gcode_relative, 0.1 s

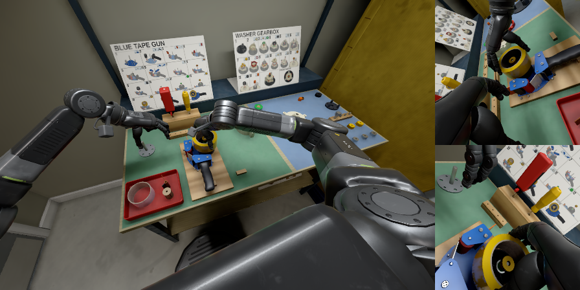R 474 -133 102, 3 2 -100, 97 24 3, 96, tips 15 -10 123, 21 106 124, 4 104 126, -12 101 122, -28 99 105. L 488 52 156, 0 0 -100, -19 98 0, 84, tips 15 3 125, 24 -97 126, 6 -97 125, -10 -40 66, -21 -39 60. Base. Head -22 51. Camera 68 -29 576, 58 -24 -78, -38 -93 0

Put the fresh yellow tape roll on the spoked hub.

T1 G91 G1 X0.0 Y0.0 Z0.0 A0.0 B0.0 C0.0 S84.9
T2 G91 G1 X0.0 Y0.0 Z0.0 A0.0 B0.0 C0.0 S84.5
